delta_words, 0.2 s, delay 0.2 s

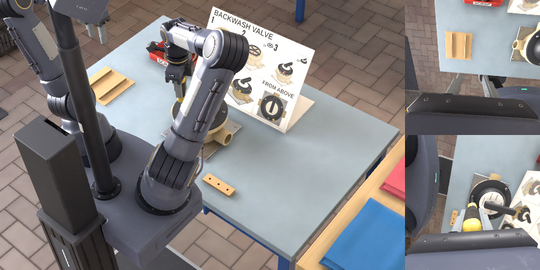R -132 1286 1399, 0 100 -1, 32 1 95, 29. L -408 1233 1617, 0 100 0, 76 0 -65, 46. Base. Camera 1540, -4 73 68, 100 5 0

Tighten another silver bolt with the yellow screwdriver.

R left 2 down 3 near 2 cw 56 close 29 L right 0 B500500500
